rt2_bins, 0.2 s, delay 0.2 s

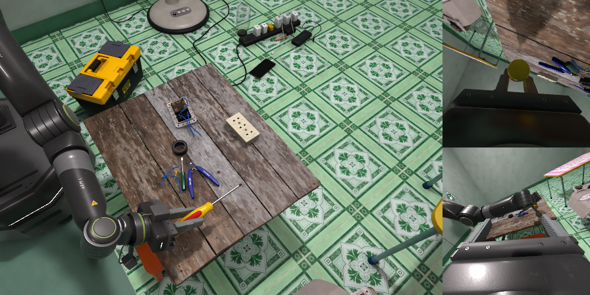R 617 50 558, -9 99 -7, 94 6 -34, 110. L 672 410 435, 20 85 -49, -95 4 -32, 27. Camera 880 339 1080, -43 31 -85, 59 81 0

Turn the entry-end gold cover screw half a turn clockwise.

0 128 128 128 128 128 128 0 117 150 141 119 91 160 255
